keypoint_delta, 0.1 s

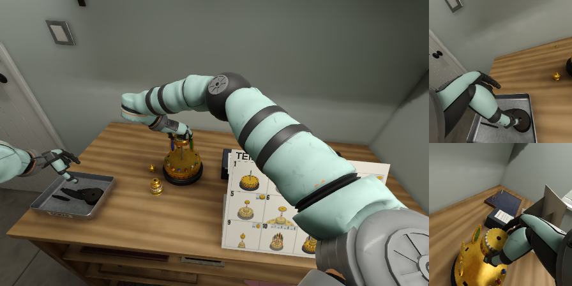R -97 416 522, 3 93 37, 100 0 -8, 35, tips 13 7 105, 13 71 106, 5 38 52. L -397 443 379, 34 93 16, 42 0 -91, 46, tips 13 1 104, 13 -80 105, 5 -37 62. Base. Head -35 35. Camera 593, 4 64 77, 100 -6 0

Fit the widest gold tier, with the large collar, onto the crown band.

R500512499515499500485499502t502510499i501491500m500500501 L500500500502500496498500504t500500500i500500500m500500500 B500500500
